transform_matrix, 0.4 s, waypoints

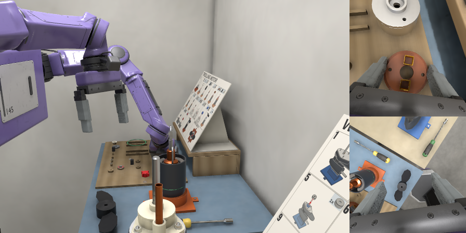R 413 -146 335, 13 -11 -98, -63 -77 0, 94. L 525 351 31, 10 58 -81, 99 -17 0, 84. Base. Camera 598 -827 535, -3 97 -26, 100 3 0
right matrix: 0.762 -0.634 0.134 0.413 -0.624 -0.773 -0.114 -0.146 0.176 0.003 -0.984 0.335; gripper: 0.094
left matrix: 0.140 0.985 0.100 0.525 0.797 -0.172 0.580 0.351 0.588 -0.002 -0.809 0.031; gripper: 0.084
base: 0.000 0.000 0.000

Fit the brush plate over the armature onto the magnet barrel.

left matrix: 0.431 0.847 0.312 0.538 0.684 -0.532 0.500 0.266 0.589 -0.002 -0.808 0.148; gripper: 0.074
